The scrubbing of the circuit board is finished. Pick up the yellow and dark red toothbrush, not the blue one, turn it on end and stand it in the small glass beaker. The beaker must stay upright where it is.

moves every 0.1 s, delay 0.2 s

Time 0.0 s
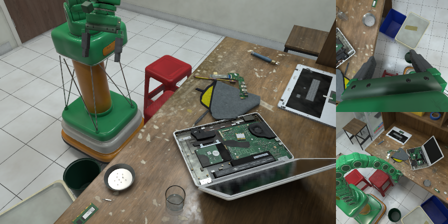C544 R446615428486587452402494518094e441513509

hold
R505501502
R512503506500499500500
R523505511499496499500
R534507516498491497500
R541509519497485496500
R545509520495480494500
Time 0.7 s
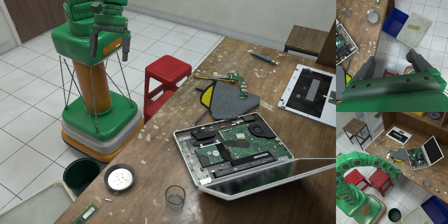C544 R451617431488587452401495516094e444514512

R545510521493478492500
R543509521492477491496
R543509521491477491500
R544509522490478491500
R532507517492484493500e508513510
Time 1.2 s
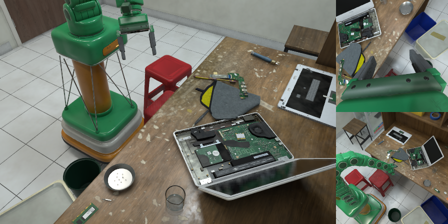C544 R477623443520579442403507476090e447517521

R513503508496492497500e498505499
R503500501e492498492
Re492497491
R500500499
Re493498493
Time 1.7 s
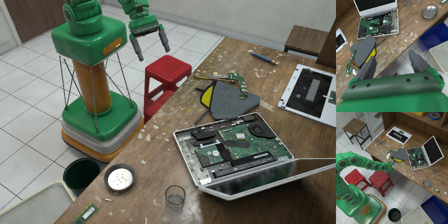C544 R488625449536571440410510458090e450522525

R501500501500499499488
R507502504499497499500
R512503506498495499500
R514504508497493499500
R514504509497493499500
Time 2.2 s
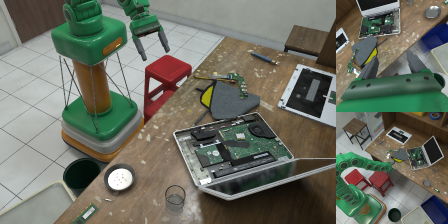C544 R490625449539570440412510455078e448521523

R514504508497493499500e502505497
R515503506497493499500e491502484
R521506510497491500484e489503477
R533512519497485501500e501509482
R542516526497479502470e514513488
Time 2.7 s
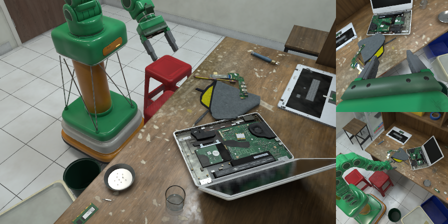C544 R498627454548566442419509443078e448524521

R546518528498477504500e520512490
R546520529501476507492e522511487
R545523528503476509500e522511481
R545523525503477509500e522512476
R542526522503480510500e523516472
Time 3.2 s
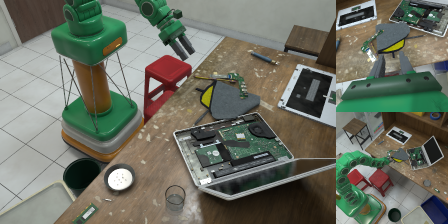C544 R522638468561570463447501415040e457530514

R540527516502484509500e525519472
R535528511503490507500e526522477
R529524505502495505500e524522483
R520518501501498502500e518516491
R512511499e513510498
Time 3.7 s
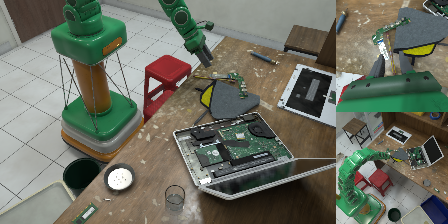C544 R543652477556581484473500404040e471539501

Re506503501
R501500499
hold
hold
R506501498500500501477
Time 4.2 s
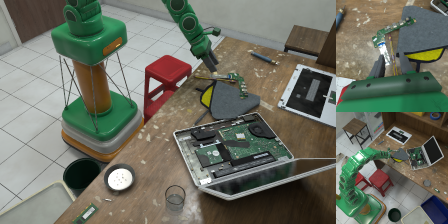C544 R548657477555582485474500403040e477544498

R513504497501500503500
R516504497501500505500
R514505495501500506500
R512508496501501507500
R513511496501501507500
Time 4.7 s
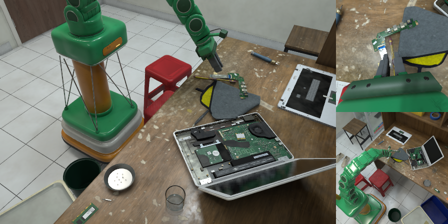C544 R553658476551585487475500403017e477548493

R515517496501500507500
R514519495501500506500
R509519497
R503516499499501501500
R501512499
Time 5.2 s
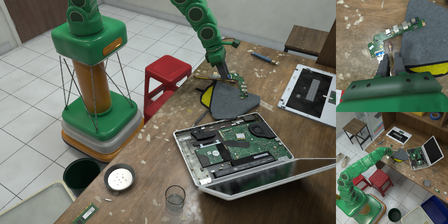C544 R560666474541591491475501403017e482560490

R500508499e501507500
hold
R500500500
hold
hold
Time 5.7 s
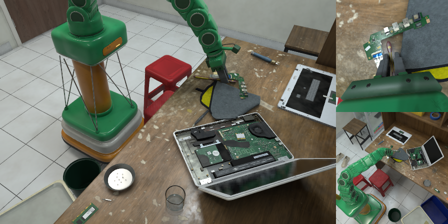C544 R561671474541591489474500403017e484564490

R500500500500500500483
hold
hold
hold
hold
hold
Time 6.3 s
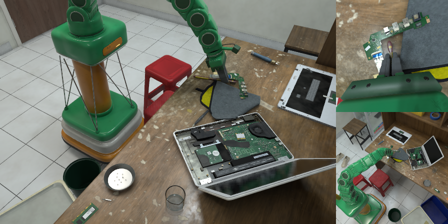C544 R561671474541591489474500403008e484564490

R500491500
R499481499
R498472495500500499500
R497467492499500498500e479487497
R496465488499500496500e473488493
R494467483498500493500e471487489
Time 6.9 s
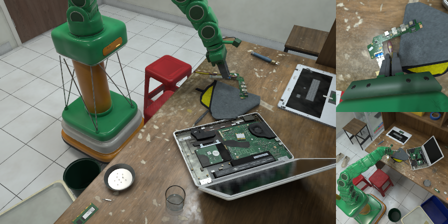C544 R560664473542590489474500403008e481559490

R491468478498500491500
R487468472497500488500
R483469465496500485500
R480473461496500483500
R479476461496500483500
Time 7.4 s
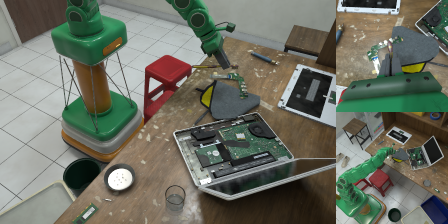C544 R555644461556581484474499404008e464552484

R478480463496501485500e456507478
R478484464497503487500e460510481
R478487467497503489500e461516484
R476487463497505491500e464514487
R472487457498507494500
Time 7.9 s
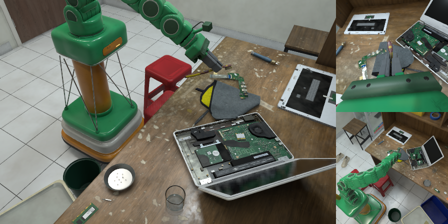C544 R544632440575562477470500404008e441553472

R471489457499508497500
R473490459499508498500
R473490457499508498500
R472491454498509496500e485500491
R475492457497508494500e478514490
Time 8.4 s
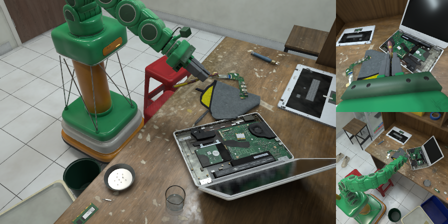C544 R529626417576554465458500409008e428553466

R479492461496508493500e485510490
R481492463495507493500e496501490
R481492459493507492500e501498488
R478490453492508489500e503502485
R478490449491509488500e503510482
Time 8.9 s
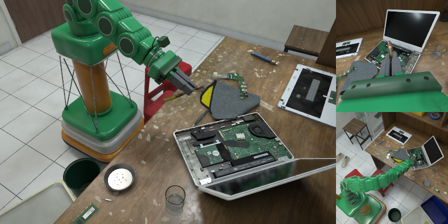C544 R517622396576543451446500416008e422553460

R480491447490510488500e505517481
R483490445490510489500e507522480
R487491445490510489500e510527479
R492493445490510489500e516532479
R496494446490509491500
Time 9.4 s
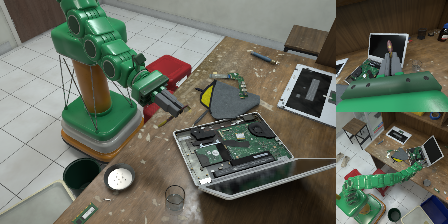C544 R507617367573519434433500426008e424558451

R501496447491507492500
R505497451492506493500
R508499456494505495500
R511503460496503497500
R513504465498502498500
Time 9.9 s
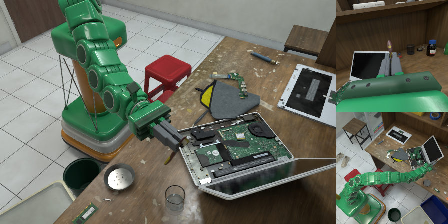C544 R508615338566498424424500434008e437576439

R511505476
R507506485
hold
R502500499
hold
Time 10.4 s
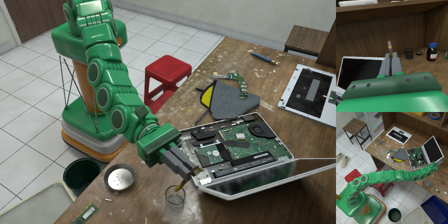C544 R513617323564495423423500436008e448590431

hold
R500507500499500499500
R500514501498500499500
R499520502
R499523503
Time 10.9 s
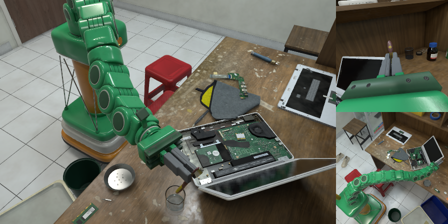C544 R513619323563493423423500436008e448591431

R497523503
R496521503
R497518504
R498516504
R498514504
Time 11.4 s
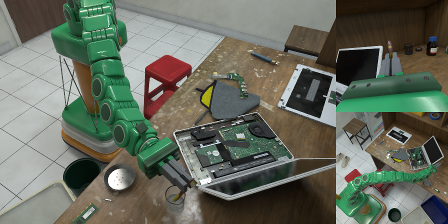C544 R511630324563493423423500437008e449601431

R497512503
R498510502
R498508501
R499505501
hold
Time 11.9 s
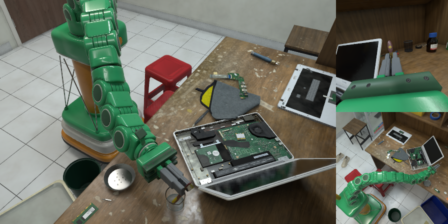C544 R510638326563492423423500436008e449605431

hold
hold
R500500500500500500520
hold
hold
hold
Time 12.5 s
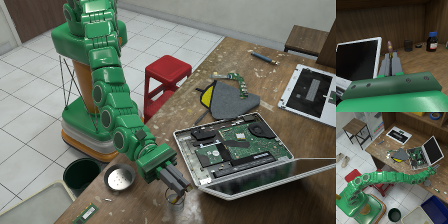C544 R510639326563492423423500436016e449606431

R498499503
R493499509
R487497515
R482494522501500500500
R479489523503500502540
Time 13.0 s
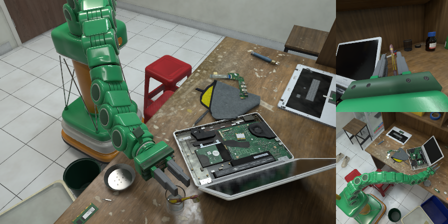C544 R508639329563493423423500437028e447604432

R481490522507500506540
R482486520510500508540e468456513
R484486520512499510540e470453514
R485485519514499511531
R485482518513499510500
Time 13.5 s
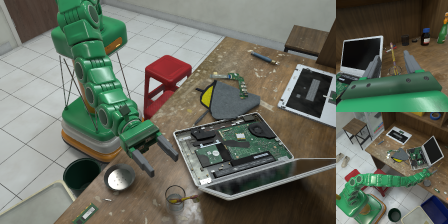C544 R498634341563504422422500437063e433587438

R486481515511499509500
R489483512507500507500
R492487509504500503500
R496492505
R498497502
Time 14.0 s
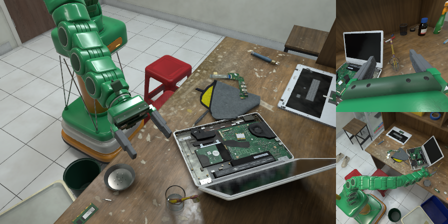C544 R491625350560529426422500437094e422566445

hold
hold
hold
hold
hold
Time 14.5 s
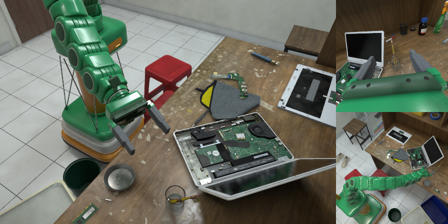C544 R490624351561530426423500437094e420563446

hold
hold
hold
hold
hold
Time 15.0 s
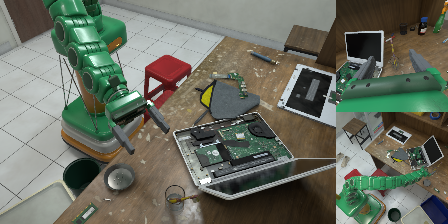C544 R490624351561530426423500437094e420563446

done
